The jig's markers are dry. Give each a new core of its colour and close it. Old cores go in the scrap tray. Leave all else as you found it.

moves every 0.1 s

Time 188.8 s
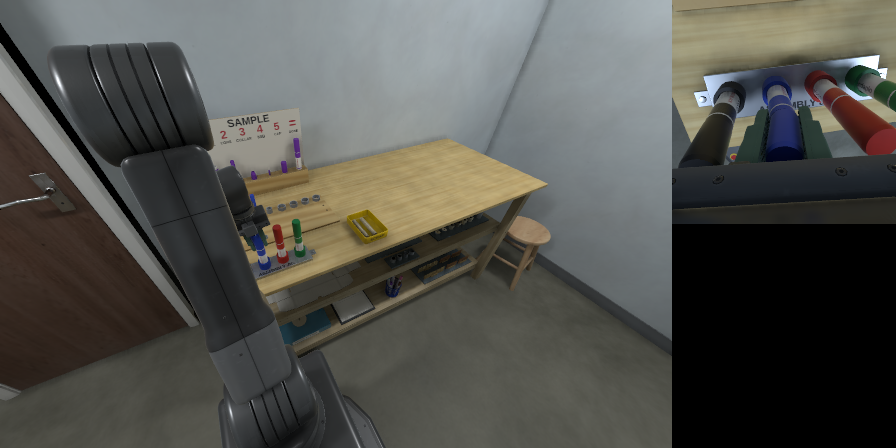C541 R440635379512599506589487543027e452515310

R498489498501500499500
R501491500500500501500
R502492501497500505500
R501493500496500508500
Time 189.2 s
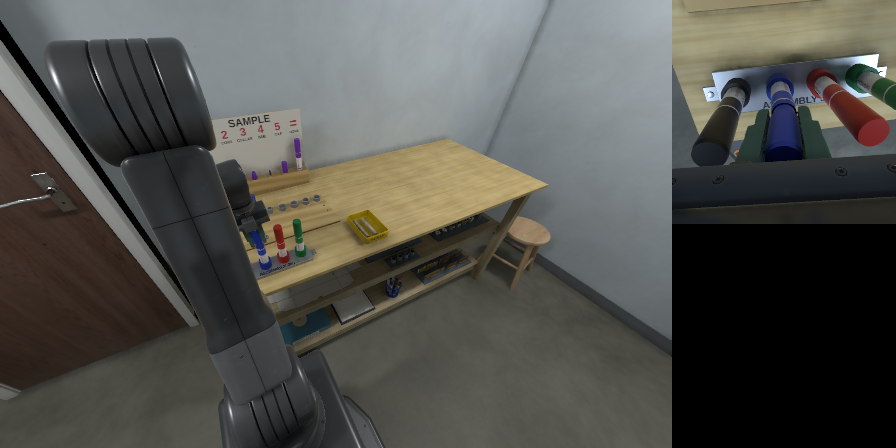C541 R440631380507600504590492544026e454514309

R501495500496500508500
R501496499497500506500
hold
R500499499500500501500
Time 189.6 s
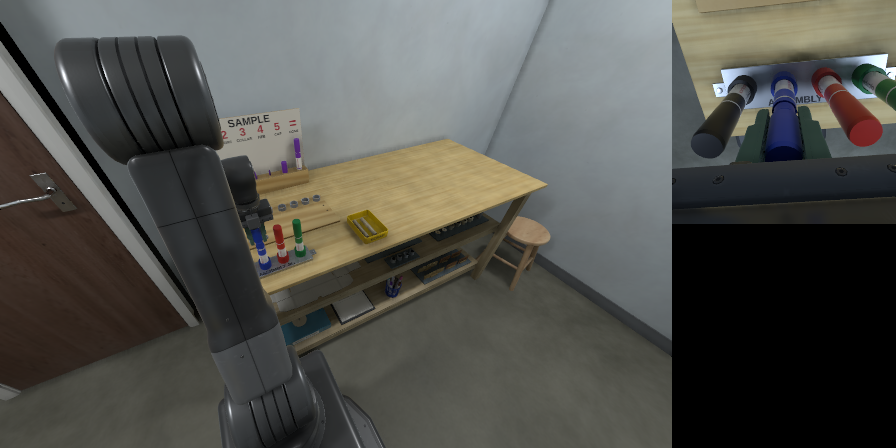C541 R440630380500600500590500544026e456513309

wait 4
R501500499
hold
hold
hold
R501507499
R501513499
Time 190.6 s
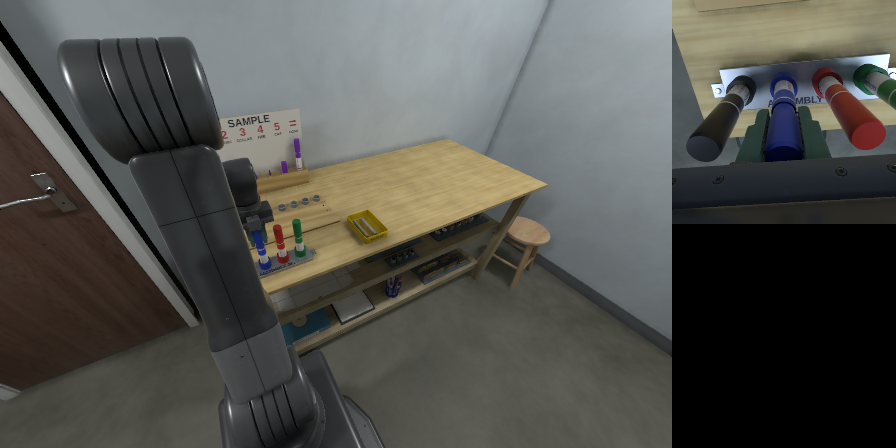C541 R440632380500600500590500544026e456514309

R501514500
R500511500
R500510499
R501512498
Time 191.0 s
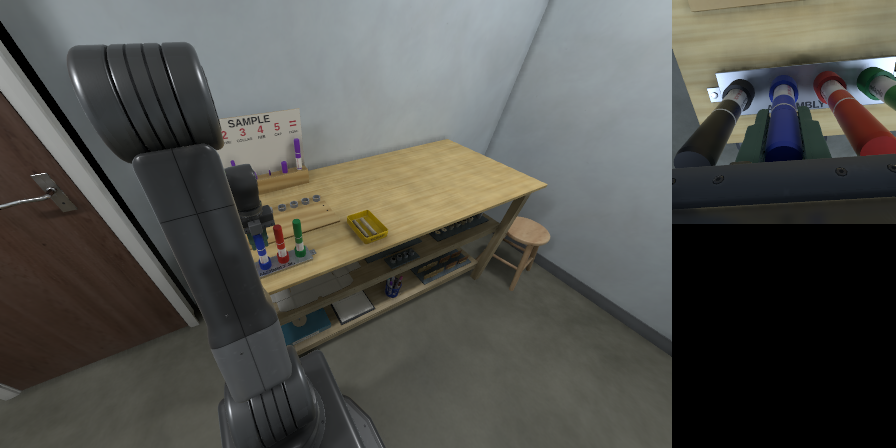C540 R440635380500600501590500544026e455515312

R501514499
R501516499499500500500
R501512499
R501508499
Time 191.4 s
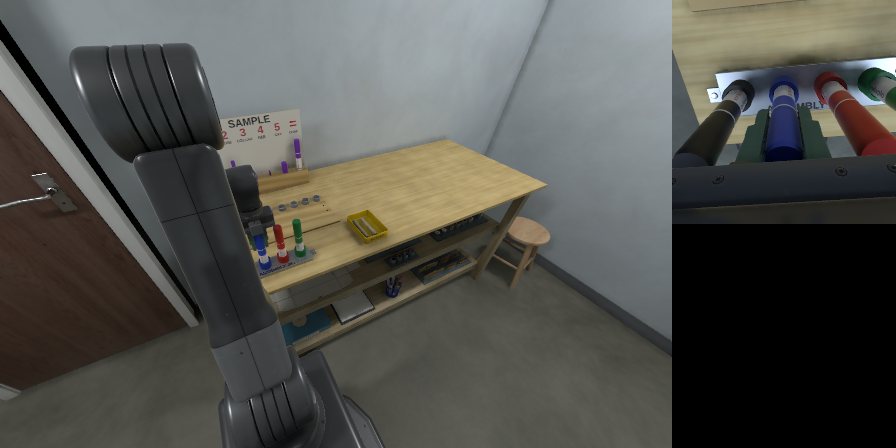C540 R440635380500600501590500544026e455515313

R501506499
R501504499
hold
hold
R500503499501500496500
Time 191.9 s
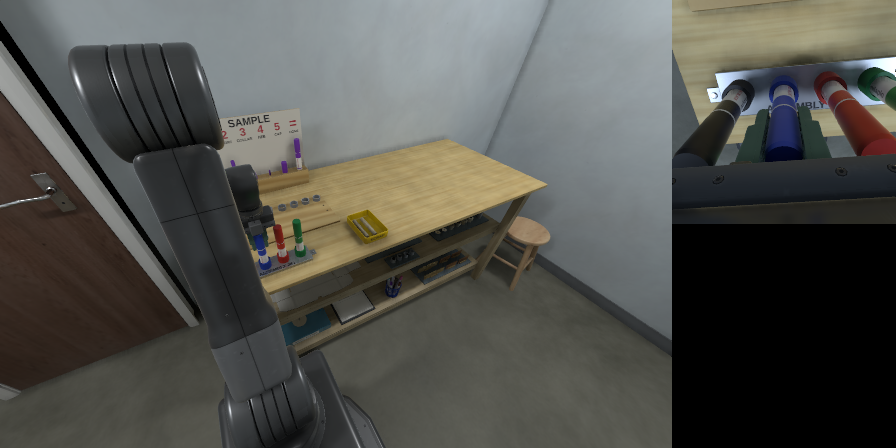C540 R440635380500600501590500544026e455515312

R500503499503500493500
R500504499504500491500
R501504499505500490500
R500504499506500488500
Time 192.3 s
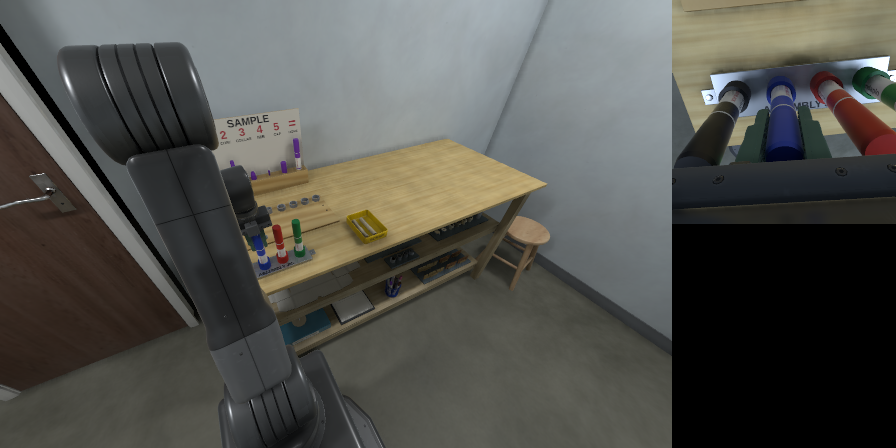C541 R439635380505600503590494544026e453515311

R500504499506500487500
hold
hold
R500501498
